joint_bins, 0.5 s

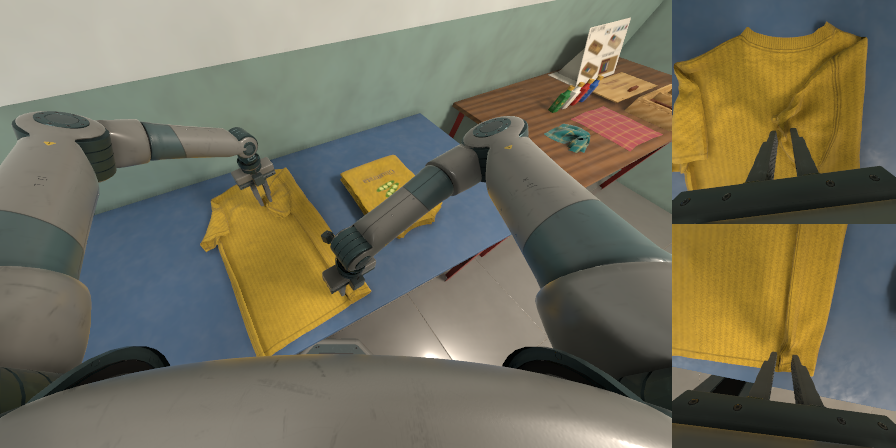R joints 81 13 -121 130 -120 72 -87, 341 -32 48, 1 0 -100, 52 -86 0, 27. L joints 85 34 -116 77 92 -61 80, 684 275 45, 0 0 -100, 59 -80 0, 24. Torso joints 800. Base. Head 0 56. Camera 128 1 713, 56 0 -83, 0 -100 0

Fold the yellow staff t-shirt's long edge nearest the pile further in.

135 121 137 133 142 133 132 53 140 138 125 142 133 125 128 58 127 128 128 128 128 128
